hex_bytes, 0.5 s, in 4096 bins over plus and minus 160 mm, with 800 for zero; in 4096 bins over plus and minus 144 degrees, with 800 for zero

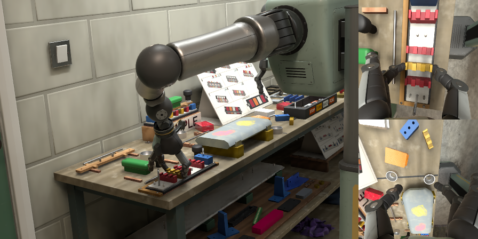R 342 428 2058, -1 100 0, 80 1 -59, 68, tips 0 -44 145, 23 102 129, 0 42 146, -23 103 129. L -50 544 1517, 12 93 35, 78 13 -61, 52, tips 0 37 145, 23 -88 140, 0 -33 146, -23 -78 145. Base. Camera 585, -2 25 97, 100 6 0

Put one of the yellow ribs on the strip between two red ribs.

8008008008008008004C280074982780076387380089B81B8007538887F2803808800800800B36800800800800800800800800800800800800800800800
